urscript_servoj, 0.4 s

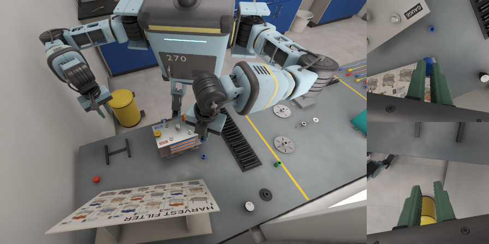R joints 104 67 -80 123 89 -94 5, 404 -314 162, 0 0 -100, 76 -65 0, 19. L joints 118 30 -87 99 96 -95 -126, 489 119 226, 1 0 -100, 25 97 0, 9. Torso joints 450. Base. Camera 783 121 726, -56 -13 -82, -18 98 -4
servoj([1.8070, 1.1752, -1.4027, 2.1396, 1.5511, -1.6373, 0.0907]) # right
rq_move(212) # right
servoj([2.0610, 0.5258, -1.5255, 1.7200, 1.6810, -1.6564, -2.1943]) # left
rq_move(235) # left
set_torso([0.450])
set_base([0.000, 0.000, 0.0000])

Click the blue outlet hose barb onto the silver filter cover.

servoj([1.8095, 1.1759, -1.4008, 2.1407, 1.5527, -1.6387, 0.0912]) # right
servoj([2.0675, 0.3224, -1.5358, 1.7464, 1.6932, -1.6204, -1.9663]) # left
rq_move(254) # left
